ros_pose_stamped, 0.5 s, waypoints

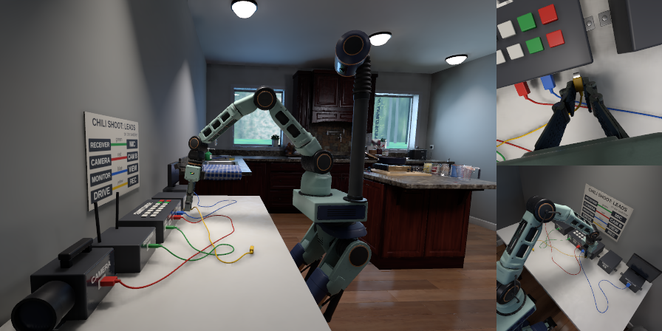R 596 -59 61, 16 4 -99, -6 -100 -5, 16. Base. Camera 474 1039 352, -13 -99 -10, -99 13 2
pose: {position: {x: 0.5958, y: -0.0592, z: 0.0606}, orientation: {x: -0.996, y: 0.032, z: -0.077, w: 0.023}}
gripper: {position: 0.0161}
base: {forward: 0.0000, left: 0.0000, turn_left: 0.000}

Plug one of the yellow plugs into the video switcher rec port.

pose: {position: {x: 0.6040, y: -0.0610, z: 0.0608}, orientation: {x: -0.996, y: 0.032, z: -0.077, w: 0.023}}
gripper: {position: 0.0090}
